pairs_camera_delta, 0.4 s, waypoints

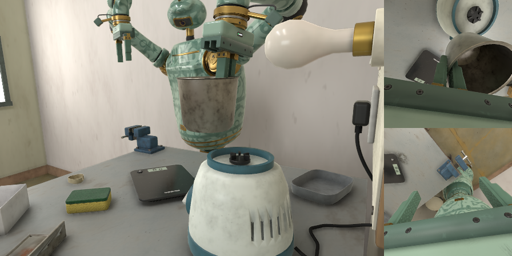R -264 -271 1036, 3 98 20, -48 -16 86, 110. L 63 -74 531, -9 99 12, -68 3 -73, 6. Camera 313, -3 -98 -20

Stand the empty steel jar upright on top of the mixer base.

R: position x=+0 y=+0 z=+0 | L: position x=+41 y=+22 z=-48 rotation rx=-0.8 ry=-11.2 rz=-2.6 grip=-6
